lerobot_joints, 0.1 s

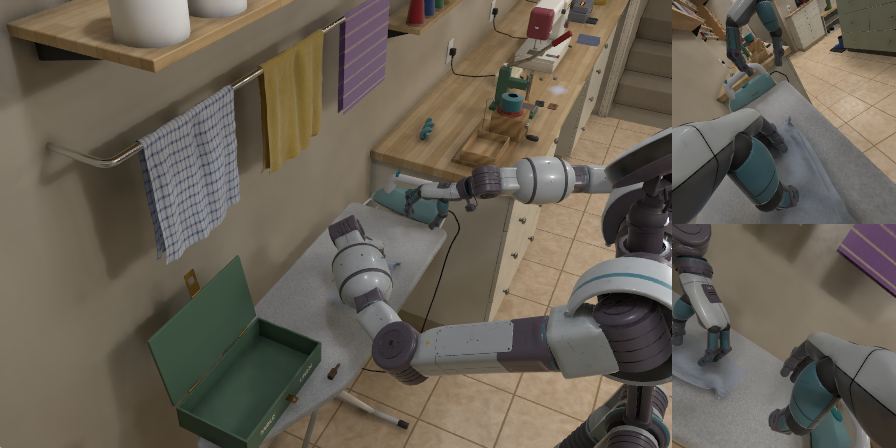R joints 25 70 -26 119 30 -49 49, 648 -394 1018, 31 1 -95, 95 3 31, 60, tips 21 18 153, 30 98 155, 5 98 154. L joints 68 8 -62 67 77 -68 -46, 718 -176 914, 0 1 -100, 1 100 1, 58, tips 21 -19 153, 30 -98 155, 6 -98 154. Torso joints 553. Base. Camera 93 1224 2210, 38 -72 -59, -88 -48 2
{"right_j1.pos": 25.2, "right_j2.pos": 69.6, "right_j3.pos": -25.6, "right_j4.pos": 119.3, "right_j5.pos": 29.9, "right_j6.pos": -48.7, "right_j7.pos": 48.8, "right_grip.pos": 50, "right_thumb_x.pos": 21.1, "right_thumb_y.pos": 17.8, "right_thumb_z.pos": 153.5, "right_index_x.pos": 29.7, "right_index_y.pos": 97.8, "right_index_z.pos": 154.6, "right_middle_x.pos": 5.5, "right_middle_y.pos": 98.0, "right_middle_z.pos": 154.5, "left_j1.pos": 67.8, "left_j2.pos": 8.5, "left_j3.pos": -62.3, "left_j4.pos": 66.9, "left_j5.pos": 77.4, "left_j6.pos": -68.2, "left_j7.pos": -46.0, "left_grip.pos": 49, "left_thumb_x.pos": 21.3, "left_thumb_y.pos": -18.7, "left_thumb_z.pos": 153.1, "left_index_x.pos": 30.0, "left_index_y.pos": -97.6, "left_index_z.pos": 154.8, "left_middle_x.pos": 5.7, "left_middle_y.pos": -97.5, "left_middle_z.pos": 154.4, "t1.pos": 552.7, "forward.pos": 0.0, "left.pos": 0.0, "turn_left.pos": 0.0}

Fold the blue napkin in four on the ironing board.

{"right_j1.pos": 25.1, "right_j2.pos": 69.6, "right_j3.pos": -25.6, "right_j4.pos": 119.3, "right_j5.pos": 29.9, "right_j6.pos": -48.6, "right_j7.pos": 48.8, "right_grip.pos": 50, "right_thumb_x.pos": 21.2, "right_thumb_y.pos": 17.5, "right_thumb_z.pos": 153.5, "right_index_x.pos": 29.7, "right_index_y.pos": 97.9, "right_index_z.pos": 154.6, "right_middle_x.pos": 5.5, "right_middle_y.pos": 98.0, "right_middle_z.pos": 154.4, "left_j1.pos": 67.3, "left_j2.pos": 8.4, "left_j3.pos": -62.4, "left_j4.pos": 66.6, "left_j5.pos": 77.0, "left_j6.pos": -67.6, "left_j7.pos": -46.3, "left_grip.pos": 49, "left_thumb_x.pos": 21.3, "left_thumb_y.pos": -18.8, "left_thumb_z.pos": 153.1, "left_index_x.pos": 30.0, "left_index_y.pos": -97.8, "left_index_z.pos": 154.9, "left_middle_x.pos": 5.7, "left_middle_y.pos": -97.4, "left_middle_z.pos": 154.4, "t1.pos": 552.8, "forward.pos": 0.0, "left.pos": 0.0, "turn_left.pos": 0.0}
